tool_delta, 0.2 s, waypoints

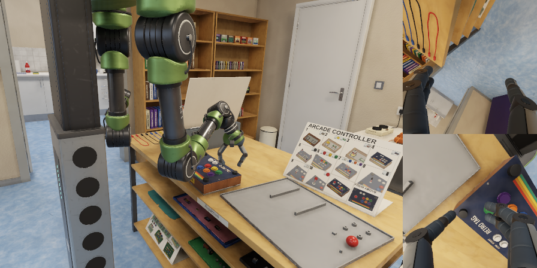R 149 443 1033, -1 100 0, -99 -1 11, 52, tips 0 -34 145, 12 34 146, -12 35 146. L -484 425 1406, -17 83 53, -50 39 -78, 126, tips 0 75 145, 12 -74 147, -12 -74 147. Base. Camera 1366, 1 29 96, 100 -4 0

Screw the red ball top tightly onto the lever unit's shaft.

R545445503501499504486t500511498i500491499m500492499 L500500500500500500500 B500500500
